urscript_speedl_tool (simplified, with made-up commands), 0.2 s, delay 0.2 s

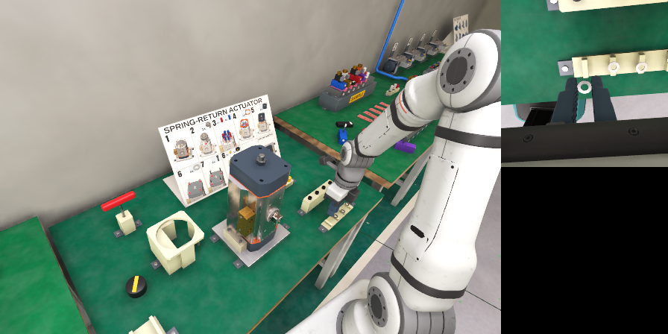R 315 636 563, 0 100 0, 73 0 68, 15. Base. Camera 1451, 5 65 76, 100 -8 0

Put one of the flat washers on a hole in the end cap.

speedl(in_tool([0.039, -0.058, -0.216, 0.00, 0.00, 0.00]), a=5)
rq_move(234)
set_base([0.000, 0.000, 0.00])
